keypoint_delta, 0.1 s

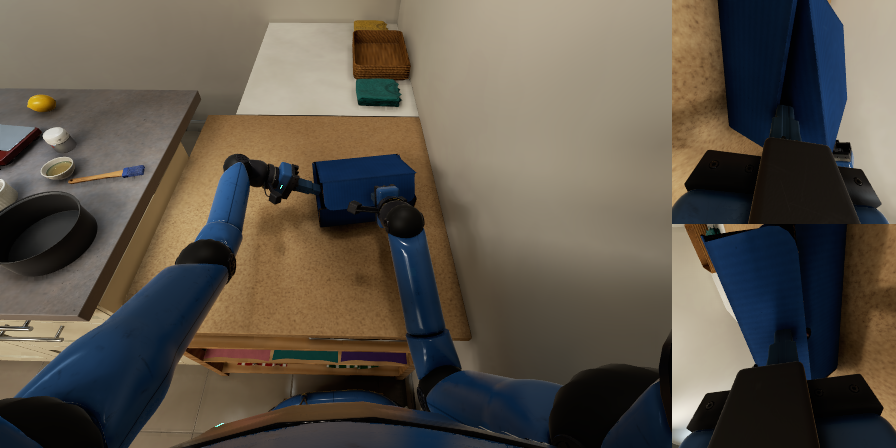R 112 614 534, -12 57 81, 8 82 -57, 0. L -60 649 592, 86 49 12, 49 -87 5, 0. Base. Head -3 54. Camera 752, 0 81 58, 100 0 0

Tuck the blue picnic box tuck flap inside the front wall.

R499499506 L501507501499502499498502498 B500500500
